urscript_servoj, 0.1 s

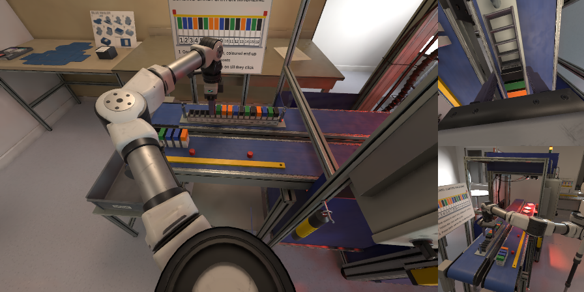R joints -45 104 92 74 76 93 -119, 840 83 971, -1 1 -100, 100 1 -1, 62. Torso joints 605. Base. Camera 248 6 1394, 66 5 -75, 8 -100 0
servoj([-0.7927, 1.8209, 1.6050, 1.2919, 1.3220, 1.6168, -2.0845])
rq_move(111)
set_torso([0.605])
set_base([0.000, 0.000, 0.0000])

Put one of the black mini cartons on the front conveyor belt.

servoj([-0.7947, 1.8094, 1.6134, 1.3001, 1.3310, 1.6033, -2.0876])
set_base([0.000, 0.000, 0.0001])
